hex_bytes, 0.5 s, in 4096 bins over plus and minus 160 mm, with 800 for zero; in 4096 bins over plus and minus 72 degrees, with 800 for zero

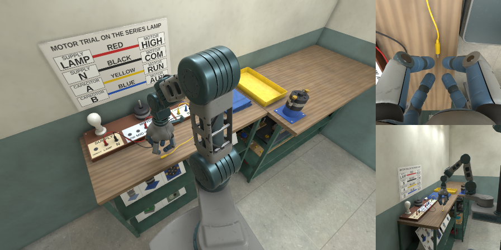R -121 659 459, -11 99 -6, -25 -9 -97, 26, tips 0 -22 157, 22 0 157, 0 22 157, -22 0 157. Base. Camera 749, 0 74 67, 100 0 0

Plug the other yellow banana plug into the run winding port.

88075BA048018107F3D70800800800800800800800800800800800800800800800
